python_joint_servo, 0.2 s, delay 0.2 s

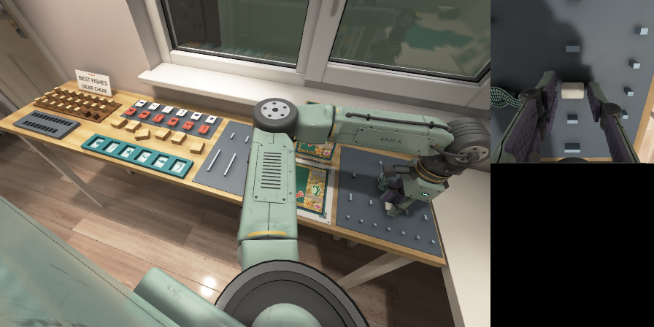R joints -28 92 87 107 -93 -93 3, 665 -206 29, 0 0 -100, -99 -14 0, 35. Torso joints 577. Base. Camera 224 35 548, 56 30 -77, 46 -89 0
arm.servo_j([-0.496, 1.605, 1.512, 1.862, -1.625, -1.615, 0.057])
arm.gripper.move(0.035)
torso.move(0.577)
base.move(0.000, 0.000, 0.000)

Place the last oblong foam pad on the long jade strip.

arm.servo_j([-0.499, 1.605, 1.512, 1.865, -1.624, -1.615, 0.057])
arm.gripper.move(0.024)
